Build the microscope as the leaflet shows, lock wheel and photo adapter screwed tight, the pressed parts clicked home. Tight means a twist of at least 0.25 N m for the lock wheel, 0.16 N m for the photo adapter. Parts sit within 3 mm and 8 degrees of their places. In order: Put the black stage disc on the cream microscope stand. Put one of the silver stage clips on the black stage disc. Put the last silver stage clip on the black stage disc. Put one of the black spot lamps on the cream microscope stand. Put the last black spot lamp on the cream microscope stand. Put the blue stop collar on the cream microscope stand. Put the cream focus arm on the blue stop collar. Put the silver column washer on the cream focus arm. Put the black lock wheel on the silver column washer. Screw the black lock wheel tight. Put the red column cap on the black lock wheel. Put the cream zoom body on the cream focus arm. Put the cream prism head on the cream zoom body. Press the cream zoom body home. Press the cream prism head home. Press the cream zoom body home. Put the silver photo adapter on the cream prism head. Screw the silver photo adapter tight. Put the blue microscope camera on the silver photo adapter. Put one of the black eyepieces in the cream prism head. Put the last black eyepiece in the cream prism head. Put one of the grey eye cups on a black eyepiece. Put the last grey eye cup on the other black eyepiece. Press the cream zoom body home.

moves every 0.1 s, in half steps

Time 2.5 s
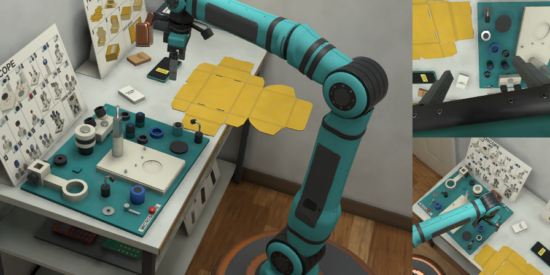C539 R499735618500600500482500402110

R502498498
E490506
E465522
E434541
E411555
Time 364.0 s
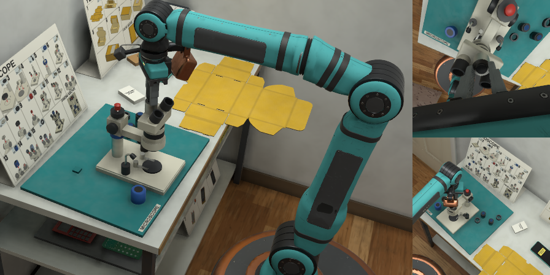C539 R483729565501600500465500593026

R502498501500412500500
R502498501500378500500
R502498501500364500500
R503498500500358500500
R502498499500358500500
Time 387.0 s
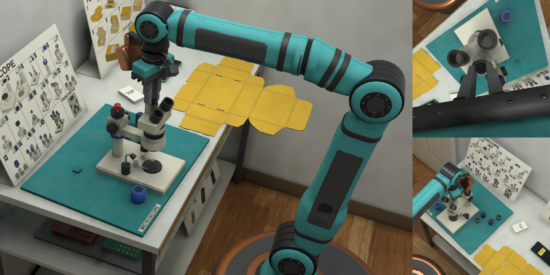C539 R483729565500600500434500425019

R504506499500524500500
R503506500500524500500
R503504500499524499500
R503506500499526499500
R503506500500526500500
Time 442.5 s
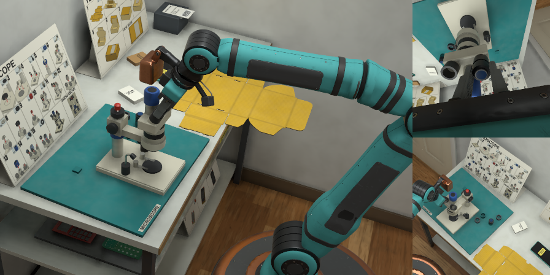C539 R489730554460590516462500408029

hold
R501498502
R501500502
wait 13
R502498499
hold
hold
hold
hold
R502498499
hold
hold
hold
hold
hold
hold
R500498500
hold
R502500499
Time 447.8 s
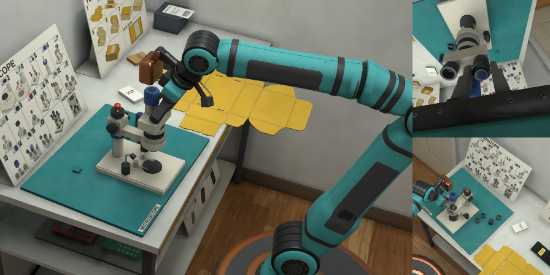C539 R489730554461590516462500408042

hold
hold
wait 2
R507486497
R513472495
R520454492
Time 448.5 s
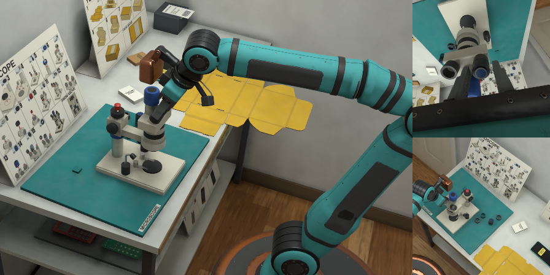C539 R489729554461590516462500408040

R526442496
R531444522498500496500
R533452553497500493500
R532470587495500489500
R527484606495500489500
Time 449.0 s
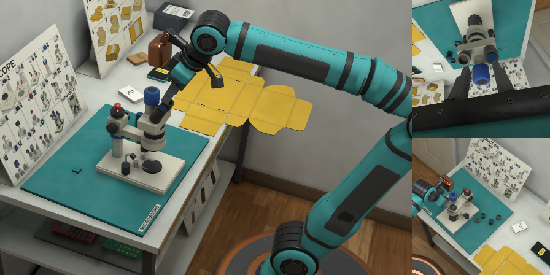C539 R495719560463592515462500408040

R524494616495500487500
R521500619497500486500
R513508620496500484500
R501516618495500483500
R485528612492500481500
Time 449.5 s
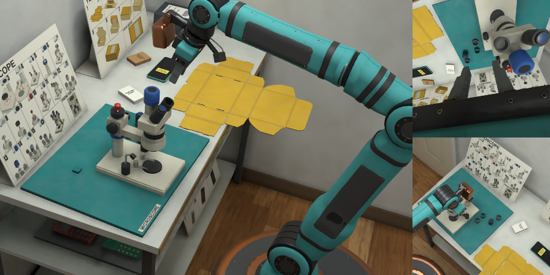C539 R498720583472595511462500407040

R472540605492500481500
R457550595494500481500
R446556585494500481500
R439560579494500481500
R438562575492500481500
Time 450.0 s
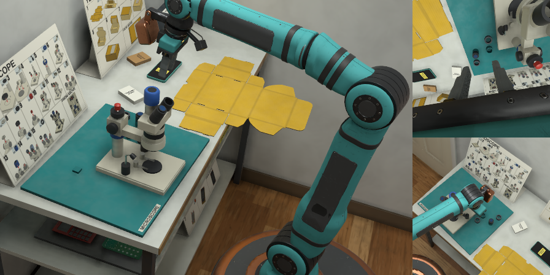C539 R489729602485599506462500407040

R439564572493502483500
R440568570493502483500
R443578560494500485500
R450588551495500487500
R463600535498500490500
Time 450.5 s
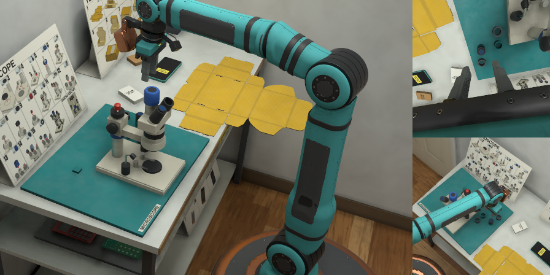C539 R477745616497600501462499408040

R474608521500500494500
R483612507
R488614498
R493612494
R496606495
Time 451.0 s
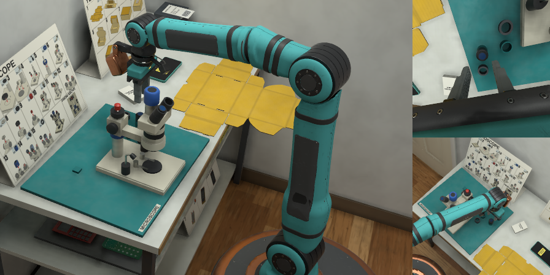C539 R473768619500600500462500408040

R498592496
R501578497
R501560497
R501544497
R501526497
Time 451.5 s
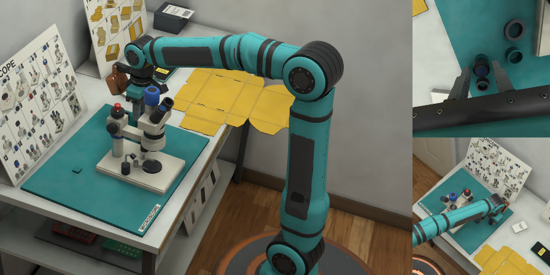C539 R472784619500600500462500408040

hold
hold
hold
hold
R502496499500500500460
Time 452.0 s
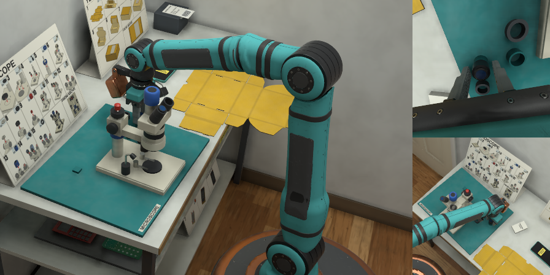C539 R472785619500600500462500408036

hold
hold
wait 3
R501486497
R501470497
R501448497
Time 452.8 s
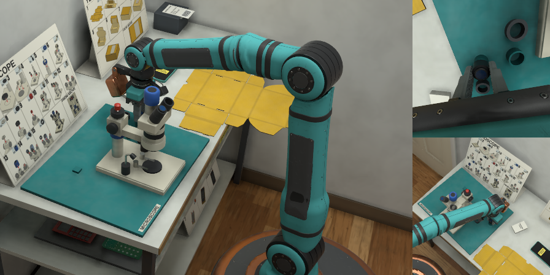C539 R472784619500600500462500408029

R503430497
R505410496
R508396494
R510384494
R511382491
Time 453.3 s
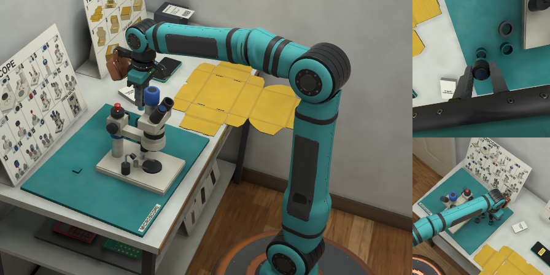C539 R473767618499600500462500408029

R514380488
R519382483501500502500
R528388473503500507500
R539396462505500513500
R550408449507500517500
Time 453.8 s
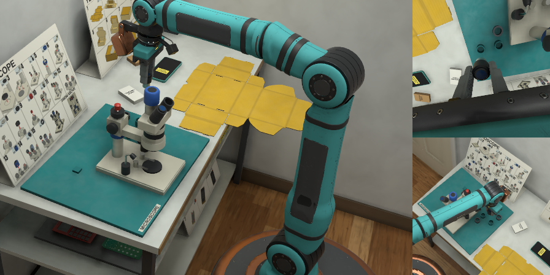C539 R477744615496600502462500408029

R557420440508500520500
R563428433509500522500
R566432429510500524500
R567432427510500524500
R566436423510500524500
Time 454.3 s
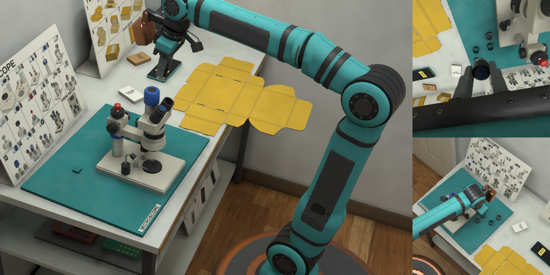C539 R489729602481598508462500408029

R558444415510500524500
R549452408509500522500
R538462398506500519500
R527472393505500517500
R518480393504500514500
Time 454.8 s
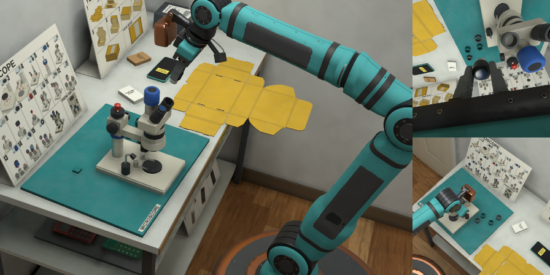C539 R498720583467593514462500408029

R510488398504500514500
R501506419
R491524447501500508500
R487534473
R485532491
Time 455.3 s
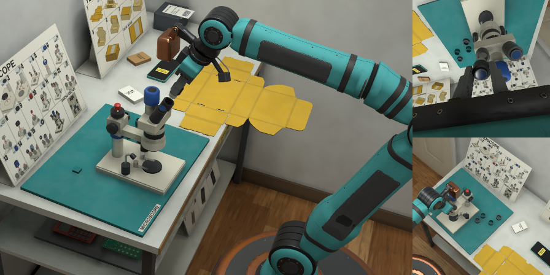C539 R498722568461591516461500408029

R493520499500500500500
R496510502
hold
hold
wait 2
R502500499
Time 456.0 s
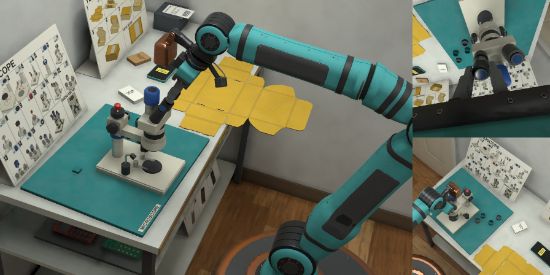C539 R497725568461591516461500408029

R502502499
R502504499
R501504502
R500504500
R500504500
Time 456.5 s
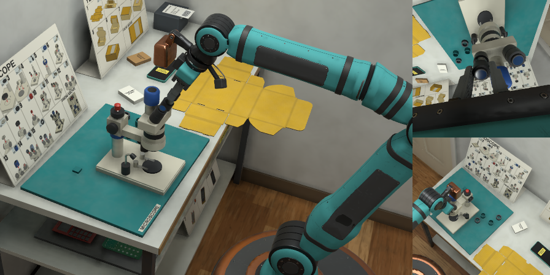C539 R497726568461591516461500408029

R498506501
R498506501
R498510501
R498510501
R498510501
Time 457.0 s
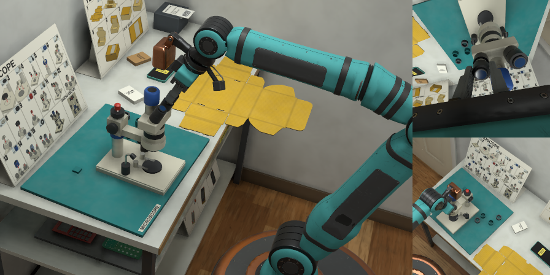C539 R496728568461591516461500408029

R498508501
R498508501
R498508501
hold
hold
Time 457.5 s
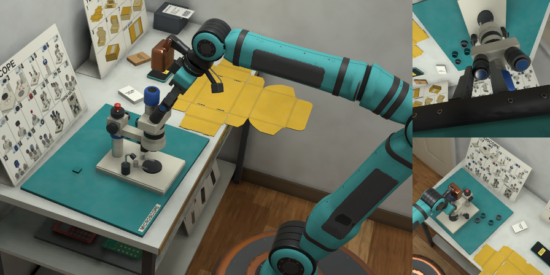C539 R495730569461591516461500408029

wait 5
R503498501
R501500502
hold
R500500500
hold
R500500500
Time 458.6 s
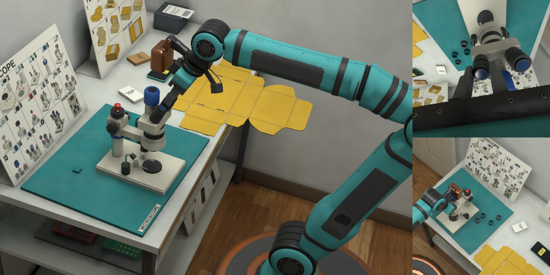C539 R495730569461591516461500408029

hold
hold
hold
hold
R502500499
R500500500
hold
hold
R501502502
hold
hold
R501504502
R498504501
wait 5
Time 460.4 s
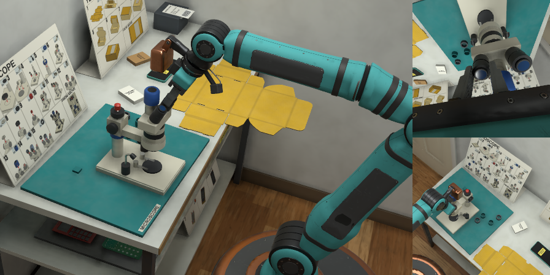C539 R495730569461591516461500408029

hold
hold
hold
hold
R500502500
R500500500
R500500500500500500515
R500500500500500500512
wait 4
R508486499
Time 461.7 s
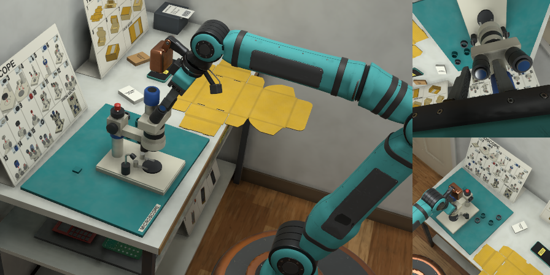C539 R494731569461591516461500408041

R514472496
R522452491
R527440493
R528446521498498494500
R523458555495498489500
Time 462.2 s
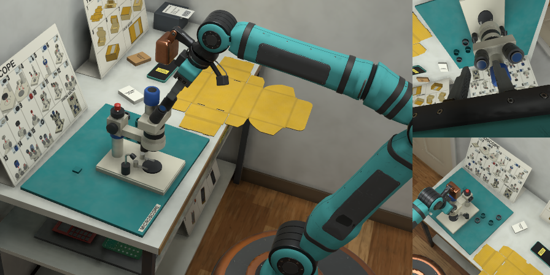C539 R498722569461591516462500408041

R515482587493498483500
R506500604492500482500
R495518610492500480500
R483532606490500476505
R465550590488502475500
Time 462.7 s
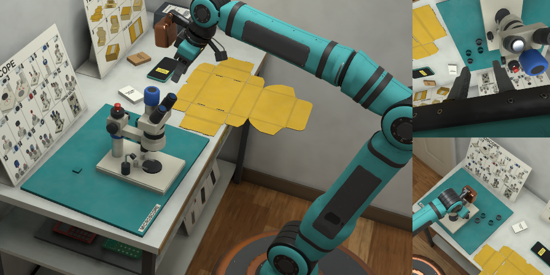C539 R499722588473596510462499407046

R449566571486502476497
R436576550486502477500
R431580533486502478500
R432584524487502479500
R434588519488504481500
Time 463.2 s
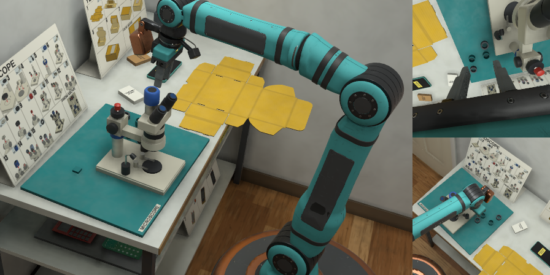C539 R486737599489599501461496408043

R445596515489504485500
R456604510491504489500
R470610502
R483616497
R492618493499502498500
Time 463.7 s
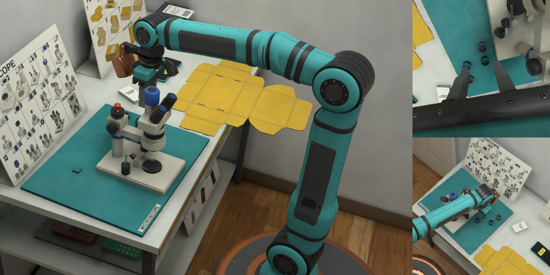C539 R478759601497600495458494409043

R496618491
R496614491
R498606490
R498592492
R499576494
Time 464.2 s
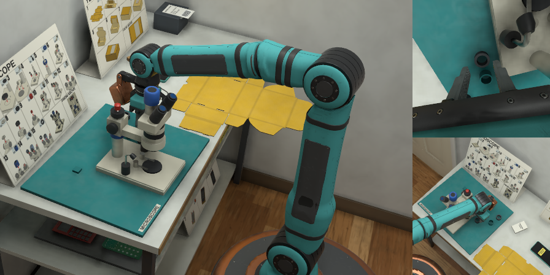C539 R476782599498600495458494410043

R500558496
R500542496
R501526497
hold
hold
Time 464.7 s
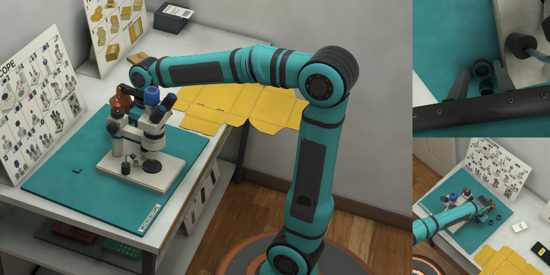C539 R476791599498600495458494410043

hold
hold
R501496497
R500496496500500500460
R500496496500500500460
R501496497500500500467
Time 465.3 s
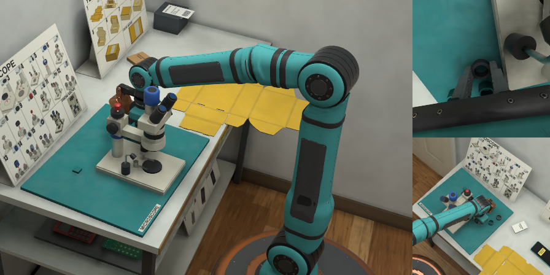C539 R476791598498600495458494410031

hold
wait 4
R502486499
R502472499
R503450501
R503432501
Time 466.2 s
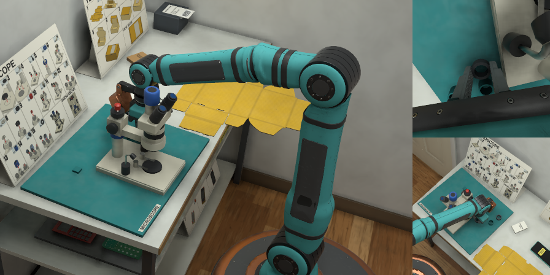C539 R476787599498600495458494410031

R504410505
R505394506
R506384508
R509380509500498500500
R510380507
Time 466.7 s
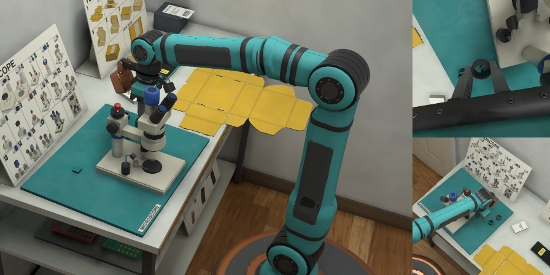C539 R477767600497600495458494409031

R514380502501498502500
R522382496503498507500
R535386490507498510500
R550394484509498516500
R560400477511498519500
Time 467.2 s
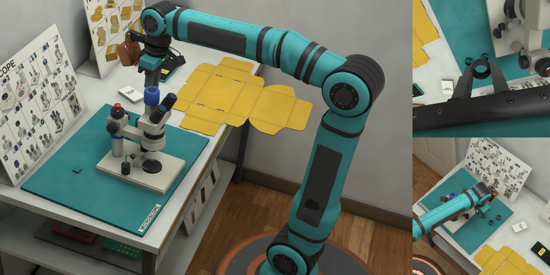C539 R482744600493600498459495409031

R567406474512496523500
R569410472513496525500
R567412464514498527500
R562416452513498525500
R548426432512498523500
